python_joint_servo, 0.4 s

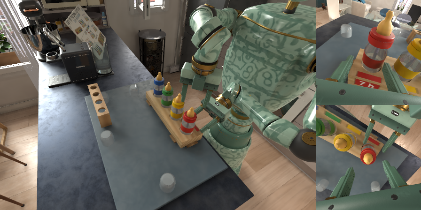R joints 110 -14 -93 44 -115 117 -24, 523 90 213, 0 0 -100, -68 73 0, 62. L joints 71 28 -100 125 39 -131 147, 486 97 84, 93 10 -35, 10 -99 0, 64. Torso joints 349. Base. Camera 824 386 572, -35 -63 -69, -89 45 3
right.servo_j([1.928, -0.242, -1.628, 0.772, -2.008, 2.040, -0.417])
right.gripper.move(0.062)
left.servo_j([1.240, 0.489, -1.741, 2.190, 0.678, -2.287, 2.570])
left.gripper.move(0.064)
torso.move(0.349)
base.move(0.000, 0.000, 0.000)

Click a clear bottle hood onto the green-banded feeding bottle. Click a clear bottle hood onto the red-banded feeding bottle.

right.servo_j([1.958, -0.238, -1.692, 0.783, -1.911, 1.990, -1.256])
left.servo_j([1.181, 0.513, -1.413, 2.369, 1.019, -2.537, 2.486])
